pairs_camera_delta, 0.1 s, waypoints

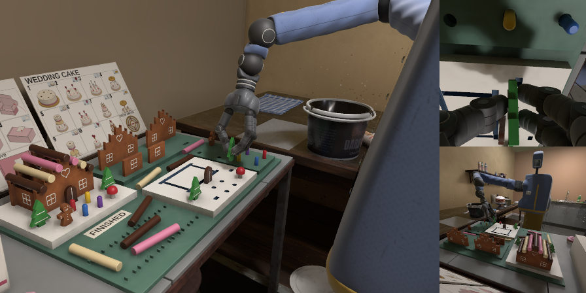R 38 2 1138, -22 97 -7, 89 17 -43, 6, tips 0 -15 177, 15 13 178, -15 15 178. Camera 503, 4 -93 -36

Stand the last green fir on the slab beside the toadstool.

position x=-1 y=+23 z=-15 rotation rx=-0.2 ry=+0.0 rz=+0.3 grip=-6 thumb thumb_x=+0 thumb_y=+3 thumb_z=-1 index index_x=+0 index_y=-3 index_z=-1 middle middle_x=+0 middle_y=-2 middle_z=-1
